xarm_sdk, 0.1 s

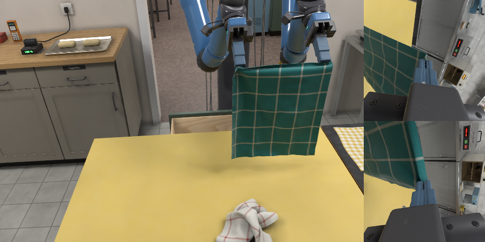R 635 -79 1178, 82 0 -57, 57 0 82, 2. L 639 151 1177, 82 0 -58, 58 0 82, 1. Base. Camera 1492 -210 1547, -84 -4 -54, -1 100 -7
right.set_servo_cartesian([635.3, -79.0, 1177.9, 124.8, 0.2, 90.1])
right.set_gripper_position(20)
left.set_servo_cartesian([638.9, 151.5, 1176.6, 125.3, 0.0, 90.0])
left.set_gripper_position(9)
base.move(0.0, 0.0, 0.0)

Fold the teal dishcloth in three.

right.set_servo_cartesian([649.6, -79.0, 1174.6, 125.0, 0.2, 90.1])
right.set_gripper_position(22)
left.set_servo_cartesian([652.7, 151.5, 1174.3, 125.5, 0.0, 90.0])
left.set_gripper_position(17)
